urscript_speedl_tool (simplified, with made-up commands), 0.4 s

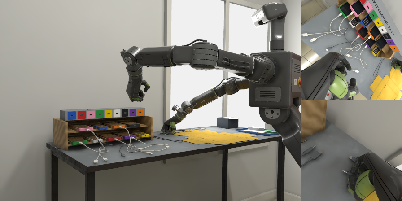R 109 310 1835, -16 97 -17, -73 0 68, 0, tips 19 37 104, 21 55 106, 6 44 67, -10 41 59, -21 40 54. L -28 36 1306, 60 42 68, 64 -77 -8, 12, tips 17 -28 106, 17 -66 107, 6 -43 74, -10 -40 66, -22 -39 60. Base. Camera 303, 0 5 100, 100 -1 0

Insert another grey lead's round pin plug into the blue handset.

right: speedl(in_tool([0.007, 0.001, -0.031, 0.00, 0.00, 0.00]), a=5)
right: rq_move(255)
right: set_thumb([0.000, 0.000, 0.000])
right: set_index([0.000, 0.000, 0.000])
right: set_middle([0.000, 0.000, -0.005])
right: set_ring([0.000, 0.000, -0.004])
right: set_little([-0.001, 0.003, -0.004])
left: speedl(in_tool([0.001, -0.001, 0.000, 0.00, 0.00, 0.00]), a=5)
left: rq_move(224)
left: set_thumb([0.000, 0.000, 0.000])
left: set_index([0.000, 0.000, 0.000])
left: set_middle([0.000, 0.000, 0.000])
left: set_ring([0.000, 0.000, 0.000])
left: set_little([0.000, 0.000, 0.000])
set_base([0.000, 0.000, 0.000])
